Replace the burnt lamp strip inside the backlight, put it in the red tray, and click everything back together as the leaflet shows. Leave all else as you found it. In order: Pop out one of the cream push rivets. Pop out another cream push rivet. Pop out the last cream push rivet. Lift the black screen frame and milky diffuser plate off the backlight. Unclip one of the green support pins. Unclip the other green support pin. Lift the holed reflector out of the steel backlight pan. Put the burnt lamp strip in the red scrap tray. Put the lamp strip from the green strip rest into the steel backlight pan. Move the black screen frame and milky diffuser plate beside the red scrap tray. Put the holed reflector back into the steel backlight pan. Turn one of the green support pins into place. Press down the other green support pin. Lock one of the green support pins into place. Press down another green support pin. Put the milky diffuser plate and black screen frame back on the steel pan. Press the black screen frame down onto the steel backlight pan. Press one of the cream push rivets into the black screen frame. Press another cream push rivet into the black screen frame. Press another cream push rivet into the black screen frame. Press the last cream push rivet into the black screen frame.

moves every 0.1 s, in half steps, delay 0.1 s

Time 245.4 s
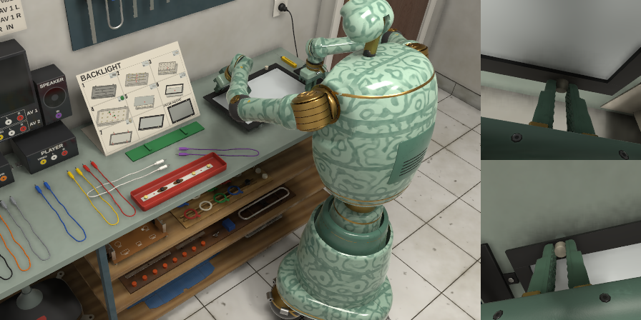C542 R593817707500600500426500432014e665753713 L499817706462583541426500432014e521767611

R501500499500500500519 L499500499501500501519
hold
L499502499500500500500
hold
R499496501 L504494496
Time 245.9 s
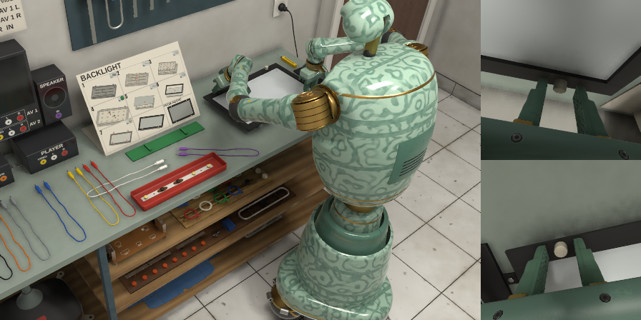C542 R593817707500600500426500432033e665753713 L499818706462582542426500432033e521767611

R486470514504500504500 L513468485497500497500e483492491
R469444531508500509500 L526446472493500493500
R449450553517500514500 L547452448486500486500
R432474573521500519467 L566476430479498481467
R422488583524498521500 L574490421476498479500e487514476
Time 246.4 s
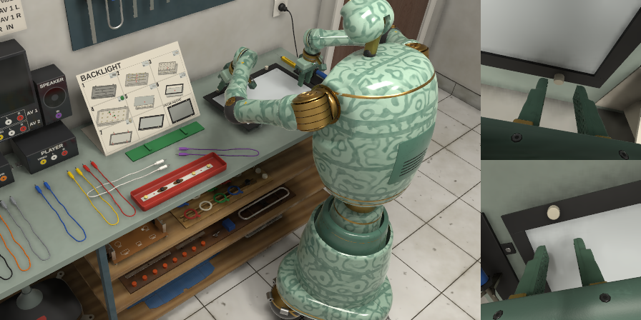C542 R585809716492599509426500432033e662750714 L506809698468588536426501433033e517766607

R422488586524498521500 L575492420476500479500e489510477
R422486586525500523500 L575492417476500479500e489506480
R422486583525500523500 L577490418476498479500
R422488586525498523500 L575492417475498477500
R427488580525498523500 L577492418475500477500
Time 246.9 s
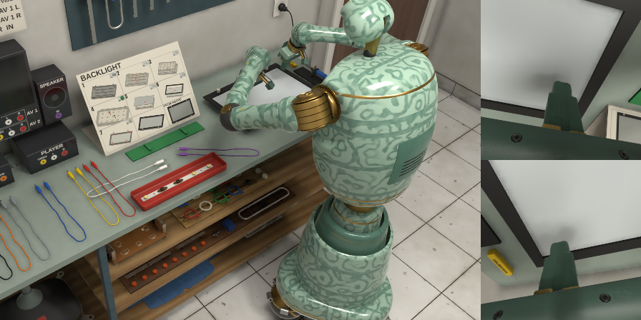C542 R564806738474592528427500432000e651753712 L526806677485597518427501432000e514769601

R454492551517500514500 L575490417475500477500
R483494517 L571488421475498480500
R499496501503500503500 L547492448483498486500
L519498479492500494500
L504500496
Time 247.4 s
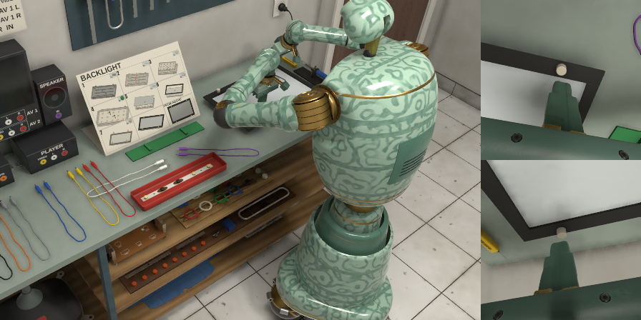C542 R556804747466587536427500432000e645754711 L542804661500600501427501431000e508764598

hold
R497504503 L501504499
R480526522 L501534499e514532492
R464548538 L503562500e526554486
R470550530 L501558499
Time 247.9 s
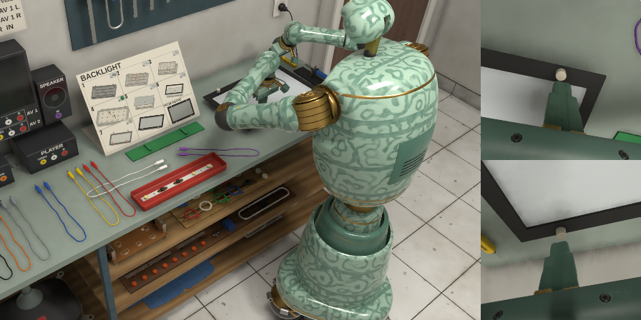C542 R553808750466587536427500432000e642755710 L542809661500600500427500432000e509766597

R487536513 L501536499
R500524503 L503522500
R501522499 L503520500
R500530500 L501526499
R499538501 L501532499
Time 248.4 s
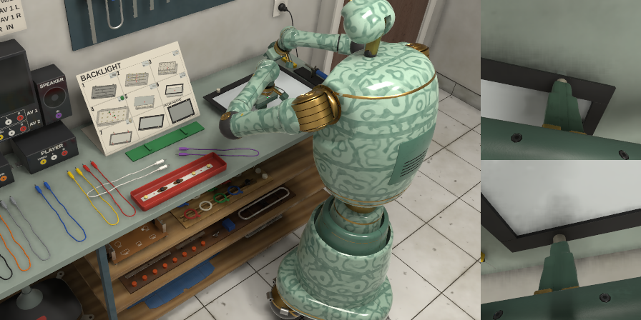C542 R550814753465586537427500432000e636758707 L542816661499600501427500432000e513773595

R500538500 L501532499
hold
hold
R500512500 L501510499
R500488500496500496533 L501490499497500497533
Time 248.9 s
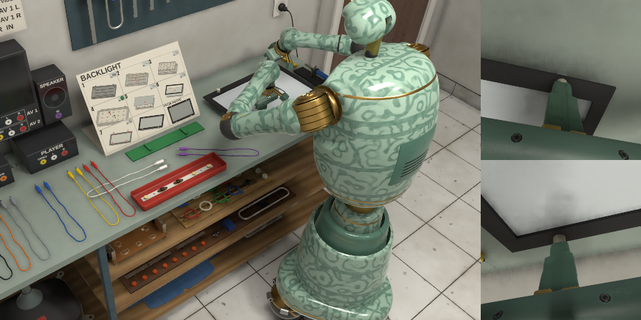C542 R550814753465585538427500432000e636758707 L542816661499600501427500432000e513774595

R499484501 L501486499
R500484500
hold
R501500499 L499500499
R500518500 L500516500e511516494
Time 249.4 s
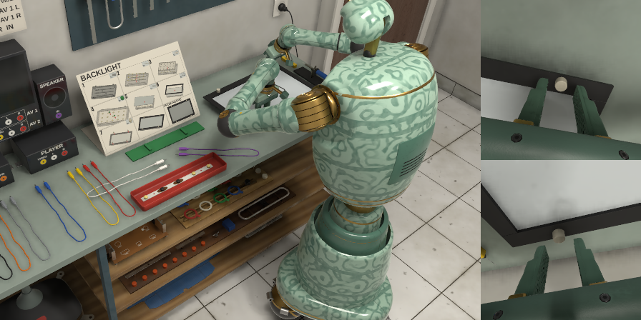C542 R550812753466587537427500432033e636757707 L542814660500600500427500432033e512772596

R500528500 L500528500
R501522499 L501522499
hold
hold
R501500499500500500467 L501500499500500500467
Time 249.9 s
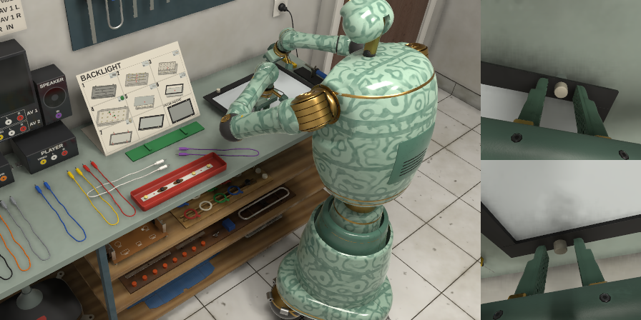C542 R550816753466587537427500432033e635759706 L542818660500600500427500432033e514775595

R500498500 L500498500
R500494500 L500494500
hold
hold
hold
R500496500 L501498499
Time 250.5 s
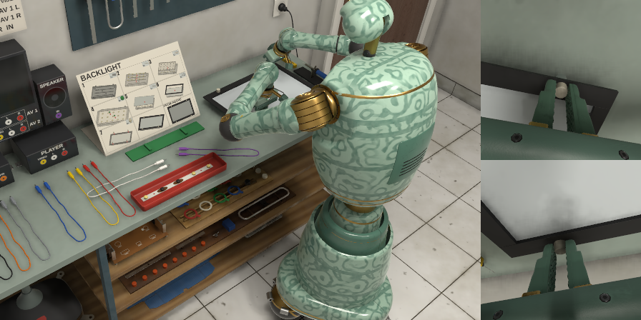C542 R550816753467587536427501432014e635759706 L542818660500600500427500432014e514775595

R500500500501500501519 L501500499500500500519
hold
L501500499500500500500
hold
R501494499 L501494499
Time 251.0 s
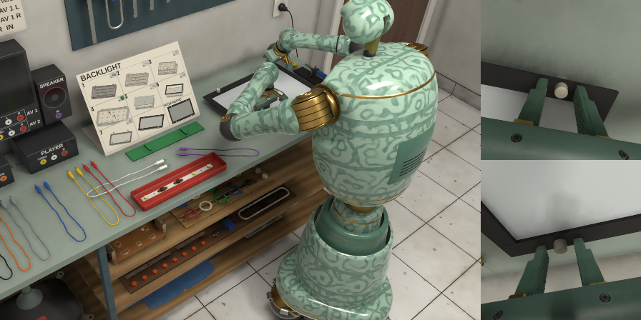C542 R550816754466587537427500432033e635759706 L542818661500600500427500432033e514775595

R501458499 L501454499
R504420496500500500540 L497412497500500500540
R518406487497500497540 L482396490500500500540e459426510
R540418478490500493528 L465402479499500499540e455428494
R562440464486500489500e552466524 L446412469499500499516e453432476
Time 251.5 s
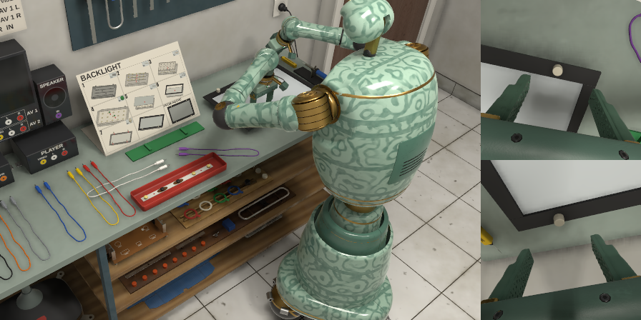C542 R553801752467587536427500432087e639754709 L540801659500600501427501432087e508764597

R581460454482500484500 L432420463497502500500e454434462
R591468450479500481500 L427422460e458436454
R592468448479500481500 L431428461e465442456
R592468448480500480500 L455454474
R594470447480502480500
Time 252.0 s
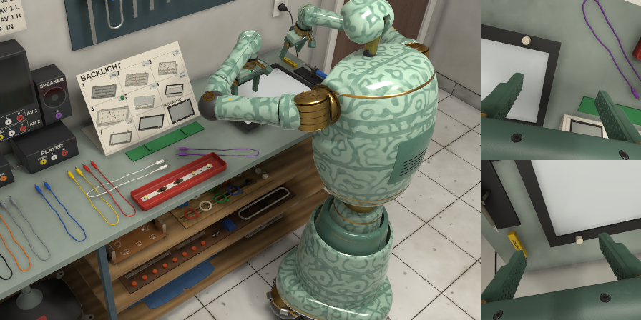C542 R574790740480596521427500432090e655746714 L523781650501600500426501432090e497748587

R592468448478502480500
R592468448478500480500
R591468447479500481500
R585470450480500483500
R555480468486500486500
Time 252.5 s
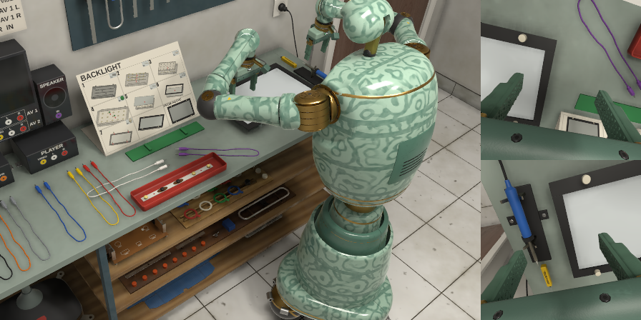C542 R598782727495600505426500432090e671737716 L522780650501600500426500432090e496746586

R521492487493500493500
hold
R501500499
hold
hold
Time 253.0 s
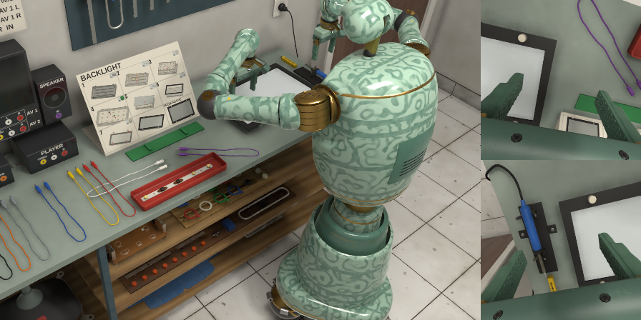C542 R603781724500600500426500432090e675734715 L522780650501600500426500432090e496746586

hold
hold
hold
hold
hold
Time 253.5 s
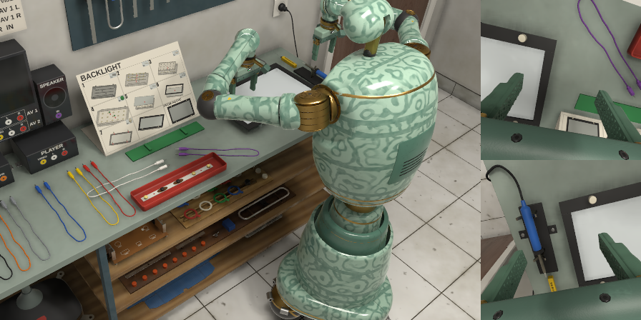C542 R603781724500600500426500432090e675734715 L522780650501600500426500432090e496746586

hold
hold
hold
hold
hold
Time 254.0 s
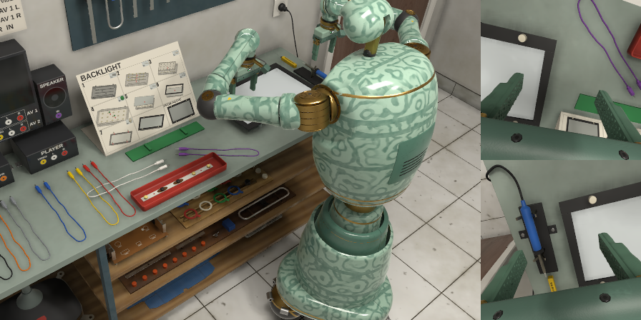C542 R603781724500600500426500432090e675734715 L522780650501600500426500432090e496746586

done
